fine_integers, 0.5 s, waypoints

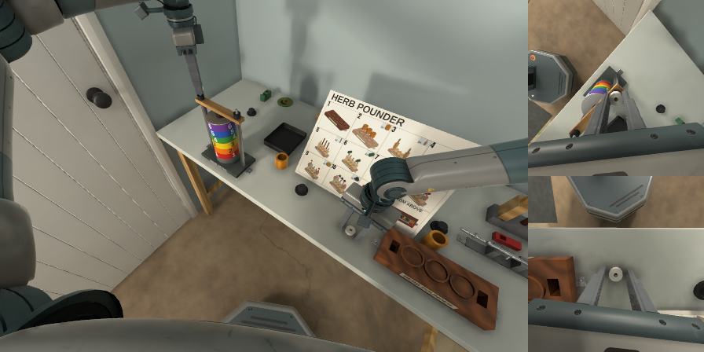R 431 -213 15, 0 0 -100, 62 79 0, 44. L 717 300 274, 0 0 -100, 93 37 0, 27. Base. Head 8 52. Camera 130 10 625, 61 9 -79, 14 -99 0
43108,-21252,1490,10220,29692,5,4364,71685,29951,27403,17577,26032,14,2672,0,0,0,1413,9078

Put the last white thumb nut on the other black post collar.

43107,-21270,1513,10225,29714,-4,2092,71734,29975,27185,18054,25756,5,2117,-9,7,2,1411,9074
